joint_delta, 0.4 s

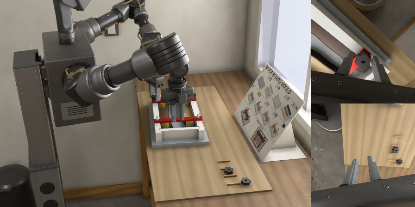R joints 130 43 -117 134 -72 21 -101, 402 -284 1136, 0 0 -100, 99 14 0, 23. L joints 109 26 -126 122 -58 1 -162, 439 206 989, 0 0 -100, -30 95 0, 42. Torso joints 812. Base. Camera -14 -1609 1904, 22 86 -45, 96 -26 -4

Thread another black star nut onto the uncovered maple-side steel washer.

R494503494490498493513500 L509500500503500508502500 B500500500
